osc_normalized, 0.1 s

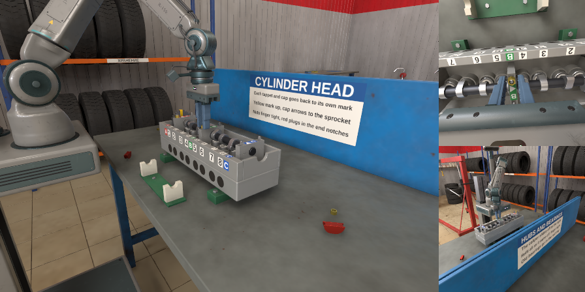R 452 -223 965, 0 0 -100, 1 100 0, 21. Base. Camera 78 -841 1156, 54 77 -34, 82 -57 -1

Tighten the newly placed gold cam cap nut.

[0.000, 0.000, 0.000, 0.000, 0.000, 0.000, 0.51, 0.000, 0.000, 0.000]
